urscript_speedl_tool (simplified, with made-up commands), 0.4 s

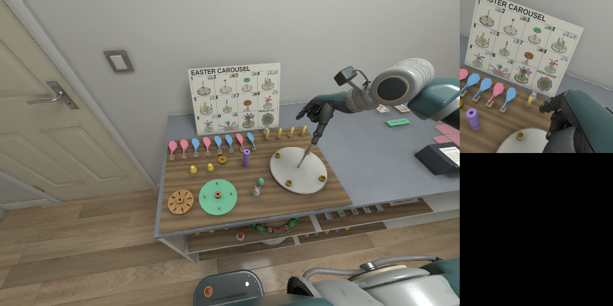R 230 357 380, -34 93 -13, -10 10 99, 72, tips 15 -12 123, 15 106 124, 6 44 74, -10 40 67, -22 39 60. Base. Camera 618, 0 78 62, 100 0 0

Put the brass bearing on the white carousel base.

speedl(in_tool([0.085, 0.032, 0.052, 0.07, 0.23, -0.30]), a=5)
rq_move(64)
set_thumb([0.000, 0.000, 0.000])
set_index([0.000, 0.000, 0.000])
set_middle([0.000, 0.000, 0.000])
set_ring([0.000, 0.000, 0.000])
set_little([0.000, 0.000, 0.000])
set_base([0.000, 0.001, -0.002])
